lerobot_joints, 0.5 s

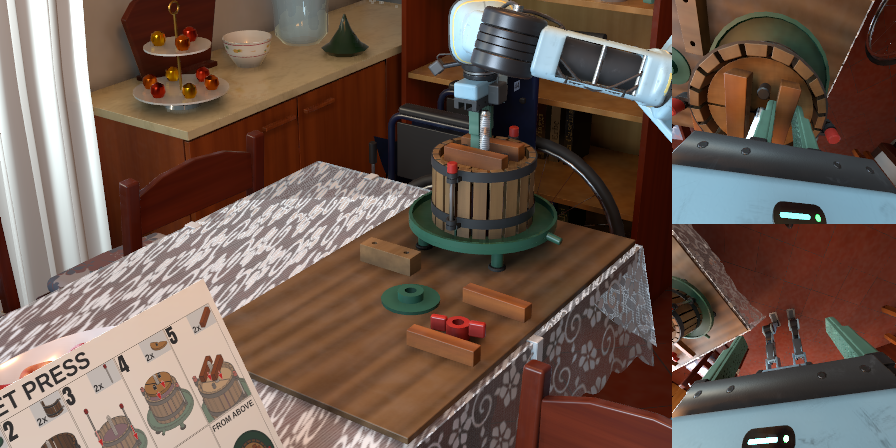R joints 151 28 -89 99 -57 101 -105, 419 -100 418, 0 0 -100, 0 -100 0, 110. L joints -30 122 53 107 106 -79 57, 477 337 204, -3 -1 -100, 26 -96 0, 23. Torso joints 406. Base. Camera -861 1655 906, 73 -54 -42, -60 -80 -3
{"right_j1.pos": 151.2, "right_j2.pos": 28.0, "right_j3.pos": -89.5, "right_j4.pos": 99.4, "right_j5.pos": -56.7, "right_j6.pos": 100.8, "right_j7.pos": -105.1, "right_grip.pos": 100, "left_j1.pos": -30.5, "left_j2.pos": 122.3, "left_j3.pos": 53.4, "left_j4.pos": 106.7, "left_j5.pos": 106.0, "left_j6.pos": -78.7, "left_j7.pos": 56.9, "left_grip.pos": 21, "t1.pos": 405.8, "forward.pos": 0.0, "left.pos": 0.0, "turn_left.pos": 0.0}

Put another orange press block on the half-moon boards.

{"right_j1.pos": 151.3, "right_j2.pos": 27.9, "right_j3.pos": -89.5, "right_j4.pos": 99.5, "right_j5.pos": -56.7, "right_j6.pos": 100.8, "right_j7.pos": -105.1, "right_grip.pos": 100, "left_j1.pos": -30.6, "left_j2.pos": 122.2, "left_j3.pos": 53.3, "left_j4.pos": 107.0, "left_j5.pos": 105.7, "left_j6.pos": -78.3, "left_j7.pos": 57.2, "left_grip.pos": 34, "t1.pos": 405.7, "forward.pos": 0.0, "left.pos": 0.0, "turn_left.pos": 0.0}
